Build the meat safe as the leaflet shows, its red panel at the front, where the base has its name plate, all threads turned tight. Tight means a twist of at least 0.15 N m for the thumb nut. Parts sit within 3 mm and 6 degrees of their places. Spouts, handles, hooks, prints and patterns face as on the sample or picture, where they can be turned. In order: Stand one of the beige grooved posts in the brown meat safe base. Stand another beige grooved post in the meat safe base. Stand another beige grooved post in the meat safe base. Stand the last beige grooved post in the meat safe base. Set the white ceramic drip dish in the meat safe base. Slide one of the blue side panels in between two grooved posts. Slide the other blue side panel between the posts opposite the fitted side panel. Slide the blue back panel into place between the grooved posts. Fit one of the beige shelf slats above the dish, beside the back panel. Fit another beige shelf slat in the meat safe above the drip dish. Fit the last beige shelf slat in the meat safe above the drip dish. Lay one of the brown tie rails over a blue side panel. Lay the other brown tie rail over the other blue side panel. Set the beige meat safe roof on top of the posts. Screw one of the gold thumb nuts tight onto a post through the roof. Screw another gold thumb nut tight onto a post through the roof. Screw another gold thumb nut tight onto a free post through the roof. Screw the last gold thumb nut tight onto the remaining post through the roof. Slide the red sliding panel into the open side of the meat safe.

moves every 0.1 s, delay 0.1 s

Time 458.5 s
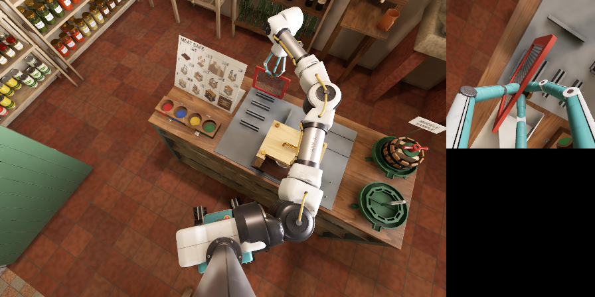C569 R563711435500600500453500412006t500492699i508506699m491506699e578640342

hold
hold
B499501499
B491500493
B476500481
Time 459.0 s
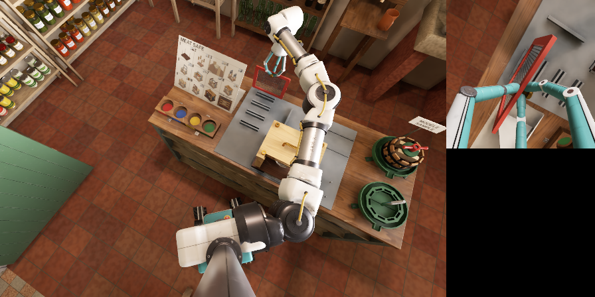C569 R563711435500600500453500412006t500492699i508506699m491506699e577639342

B461500469
B451501461
B448501459
B452501462
B462500470
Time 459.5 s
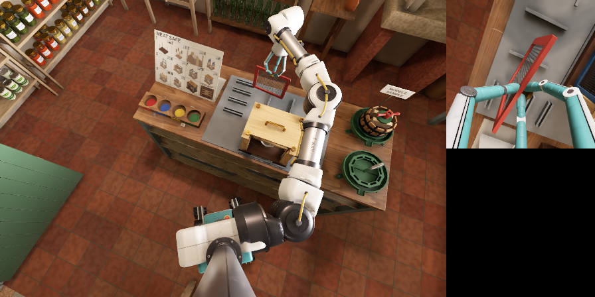C569 R563711435500600500453500412006t500492699i508506699m491506699e575639346

B478500482
Ri475483487m525483487
hold
hold
R501497496500500499500
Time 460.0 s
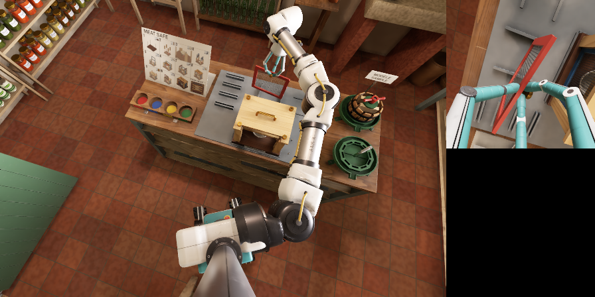C569 R562712435500600500453500411006t500492699i508506699m491506699e577639342

hold
hold
R499499498
hold
hold
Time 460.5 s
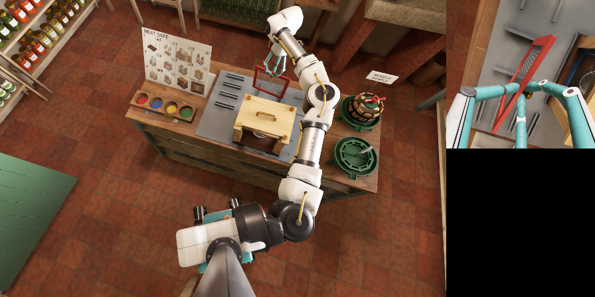C569 R563711435500600500453500411006t500492699i508506699m491506699e577639342

hold
hold
R498493494
R497486489
R495472479500499500500
R493459470500498500500
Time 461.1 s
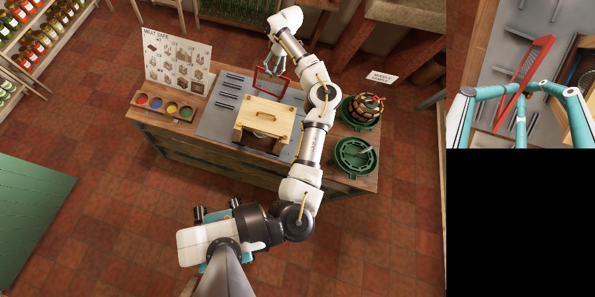C569 R563710434501600500453500412006t500492699i508506699m491506699e579639342

R491446461500497500500
R490437455500497500500e533473477
R489432452500497500500e530470475
R488431450499497500500e524471477
R487434447499497500500e523474476
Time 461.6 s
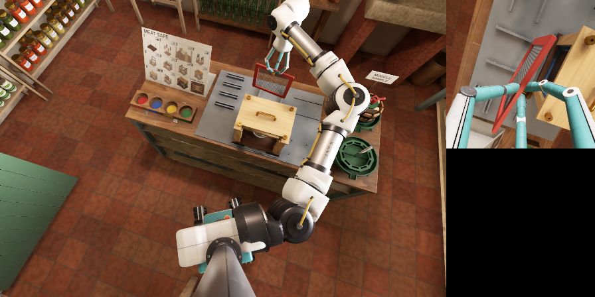C569 R560690420501600501456501410006t500492699i508506699m491506699e592629334

R486439443499497500500
R485449435499496500500
R484460428499495500500
R482470423499495500500e533495469
R482480420499495500500e532497469
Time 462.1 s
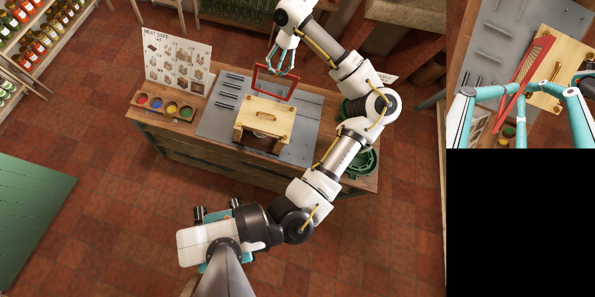C569 R555669401501600501460501408006t500492699i508506699m491506699e603621323

R481489418499495501500e531501470
R481498418499495500500t500519493e529504471
R482508423499495500500
R484515433m526482486
R488518451498497501500
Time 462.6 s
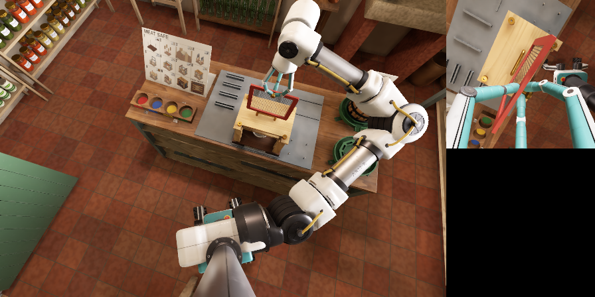C569 R548664367501600501467502406006t500492699i508506699m491506699e615620312

R492518469
R495512484
R497507492
hold
hold
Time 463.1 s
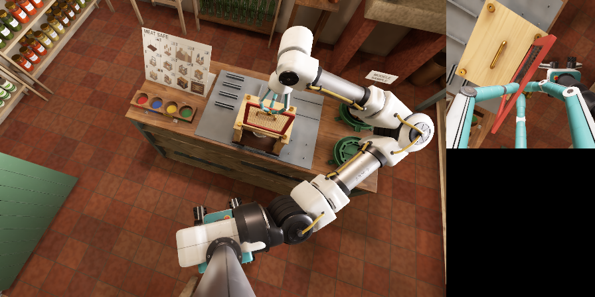C569 R545670354500600500470500405006t500492699i508506699m492505699e619624309

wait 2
R499498499
hold
R499498500
hold
R499498500
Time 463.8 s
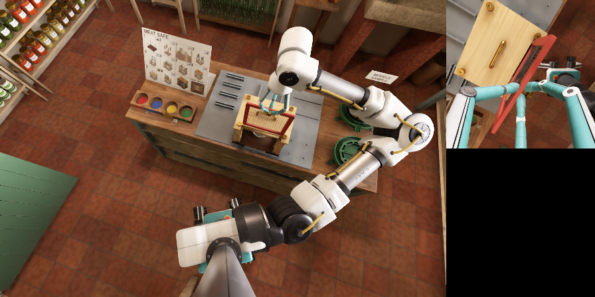C569 R545671354500600500470500405006t500492699i508506699m492505699e619624309

Rt500520492i476483487m525483487
hold
hold
R499500499
R499502499
R499505498500499500500
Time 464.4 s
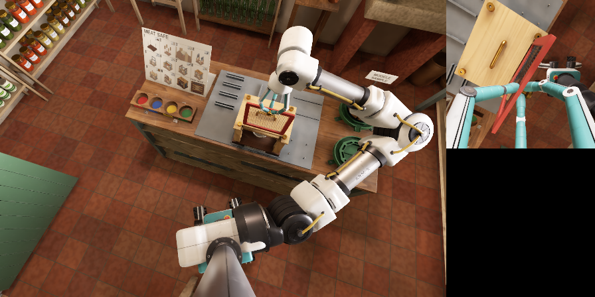C569 R545670355500600500470500405006t500492699i508505699m492505699e619624309

R498506498
R498506498
R498506498
R499507498
R499507498
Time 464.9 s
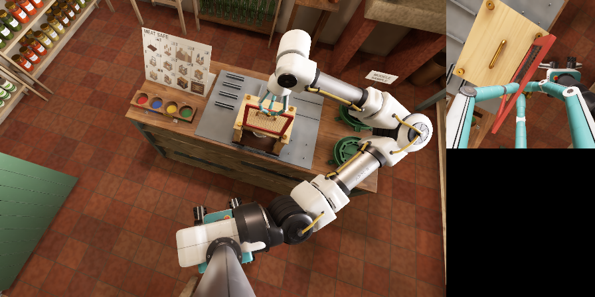C569 R545673355500600500471499404006t500492699i508505699m492505699e619625309

R500507498
R499506499
R499506499
R499506499
R499506499
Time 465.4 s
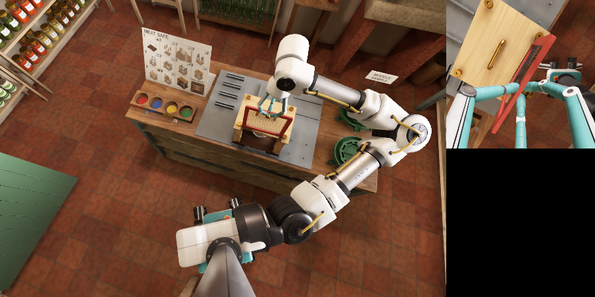C569 R545676355500600499471499404006t500492699i508505699m492505699e620626309

R499507498
R499507498
R499507498
R499506499
R499506499e503503497
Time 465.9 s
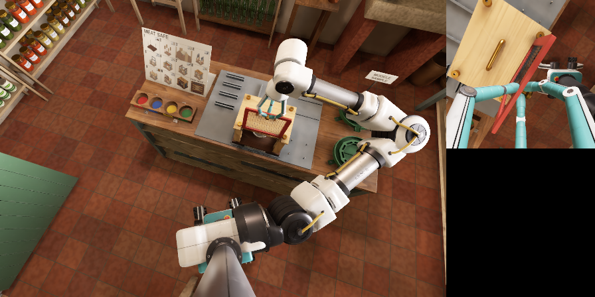C569 R545679355500600499471499404006t500492699i508505699m492505699e621628309

R499506499e503503497
R499506498e503501496
R499505498e503503497
hold
hold
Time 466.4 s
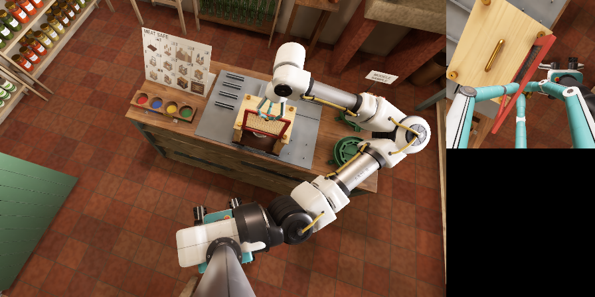C569 R545682355500600499471499404006t500492699i508505699m492505699e621628308

hold
hold
R499504498e502508498
R499511499m525482486e503513499
R499521499e505516498
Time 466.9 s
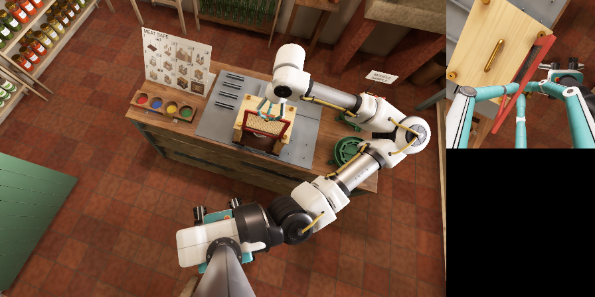C569 R545683354500600500471499404006t500492699i508505699m492505699e621628308

R499528499e505515498
R499533498
R499535498
R499536498
R499536499501500500500
